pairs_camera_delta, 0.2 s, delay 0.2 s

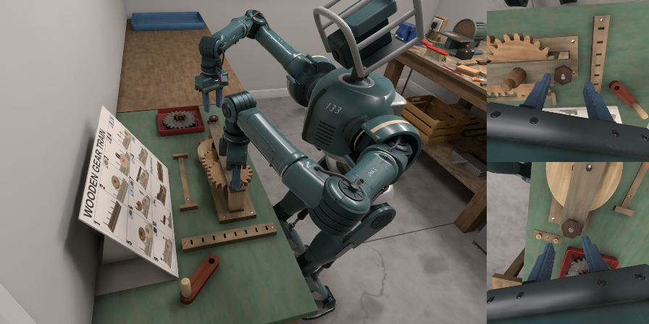R -109 -199 1076, -3 77 64, -73 42 -54, 44. L -18 38 803, -4 77 63, -2 63 -77, 52. Base. Camera 694, 4 -77 -63

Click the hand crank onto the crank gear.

R: position x=-12 y=-86 z=+33 rotation rx=+1.4 ry=-30.2 rz=-24.6 | L: position x=-27 y=+66 z=-42 rotation rx=+0.8 ry=-20.7 rz=-17.0 | base forward=+0 left=+0 turn_left=+0.0
